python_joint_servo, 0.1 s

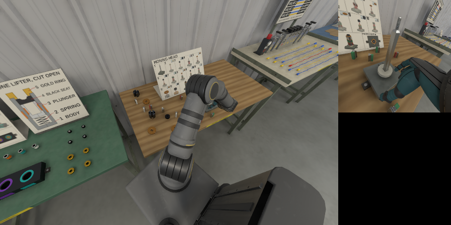R joints 65 45 -30 101 101 41 -75, 176 -507 83, 46 6 -89, 14 -99 0, 46, tips 13 -1 104, 13 79 105, 5 37 62. Torso joints 547. Base. Camera -9 104 731, 42 -43 -80, -72 -70 0
arm.servo_j([1.130, 0.783, -0.522, 1.764, 1.769, 0.712, -1.306])
arm.gripper.move(0.046)
arm.move_thumb(0.013, -0.001, 0.104)
arm.move_index(0.013, 0.079, 0.105)
arm.move_middle(0.005, 0.037, 0.062)
torso.move(0.547)
base.move(0.000, 0.000, 0.000)

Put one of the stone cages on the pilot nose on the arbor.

arm.servo_j([1.055, 0.642, -0.508, 2.012, 1.818, 0.730, -1.508])
arm.move_index(0.012, 0.079, 0.105)
